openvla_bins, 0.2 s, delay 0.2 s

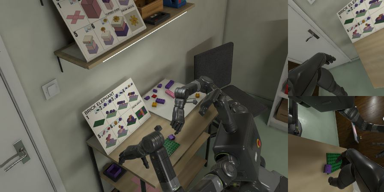R 185 201 1619, -36 79 50, 15 58 -80, 31, tips 15 15 125, 15 79 125, 7 44 74, -10 40 66, -21 39 59. L -39 307 1231, 7 79 60, 91 20 -37, 96, tips 15 12 123, 21 -106 124, 4 -106 125, -13 -107 122, -28 -104 102. Base. Camera 2001, -7 -79 -61

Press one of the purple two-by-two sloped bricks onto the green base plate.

128 132 130 125 104 116 83 128 128 128 128 128 128 128 128 128 128 128 128 128 128 128 128 128 128 128 128 128 255 128 128 128 128 128 128 128 128 128 128 128 128 128 128 128 128 128 128
